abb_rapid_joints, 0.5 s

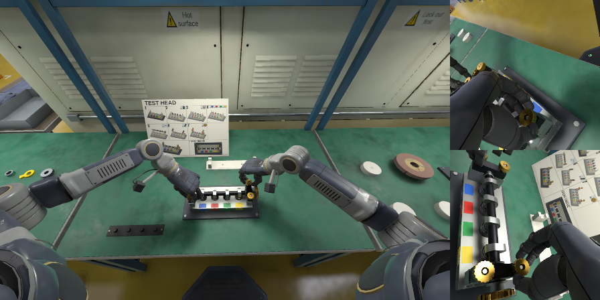R joints 57 54 -93 101 64 -59 -16, 450 -106 122, -1 0 -100, 54 84 -1, 18, tips 14 30 124, 24 64 125, 6 63 125, -10 42 56, -22 41 51. L joints 51 70 -101 91 106 -70 -79, 392 126 121, 1 0 -100, 39 92 1, 18, tips 16 -30 124, 24 -63 125, 6 -64 125, -10 -42 56, -22 -42 51. Torso joints 652. Base. Camera 111 -1 710, 66 -1 -75, -2 -100 0
T_ROB_R: MoveAbsJ [57.3,54.1,-93.0,101.2,63.6,-58.5,-15.9], vmax, fine, tool0;
T_ROB_R: g_MoveTo 18.5;
T_ROB_R: Set_thumb [14.0,29.9,123.9];
T_ROB_R: Set_index [24.1,63.6,125.3];
T_ROB_R: Set_middle [5.7,63.1,124.6];
T_ROB_R: Set_ring [-9.9,41.7,56.3];
T_ROB_R: Set_little [-21.8,40.9,51.2];
T_ROB_L: MoveAbsJ [50.9,70.0,-100.5,90.8,105.9,-69.7,-79.3], vmax, fine, tool0;
T_ROB_L: g_MoveTo 18.1;
T_ROB_L: Set_thumb [15.7,-30.2,124.0];
T_ROB_L: Set_index [23.7,-62.8,125.1];
T_ROB_L: Set_middle [5.6,-63.9,124.8];
T_ROB_L: Set_ring [-10.3,-42.1,56.1];
T_ROB_L: Set_little [-21.8,-41.6,51.3];
Set_torso [651.8];
Set_base [0.0,0.0,0.0];

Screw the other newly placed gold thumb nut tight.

T_ROB_R: MoveAbsJ [48.1,33.8,-89.6,111.0,5.6,-85.2,52.2], vmax, fine, tool0;
T_ROB_R: g_MoveTo 3.5;
T_ROB_R: Set_thumb [17.4,41.7,121.0];
T_ROB_R: Set_index [22.4,57.3,123.6];
T_ROB_R: Set_middle [5.7,58.7,123.0];
T_ROB_R: Set_ring [-9.9,43.2,55.9];
T_ROB_R: Set_little [-21.6,41.4,51.2];
T_ROB_L: MoveAbsJ [27.4,74.3,-100.1,74.0,107.8,-97.0,-124.2], vmax, fine, tool0;
T_ROB_L: g_MoveTo 3.6;
T_ROB_L: Set_thumb [14.7,-41.7,121.1];
T_ROB_L: Set_index [23.0,-57.5,124.0];
T_ROB_L: Set_middle [5.9,-58.4,123.2];
T_ROB_L: Set_ring [-10.5,-42.9,55.9];
T_ROB_L: Set_little [-21.5,-41.7,51.1];
Set_torso [653.2];
Set_base [0.1,0.0,0.0];
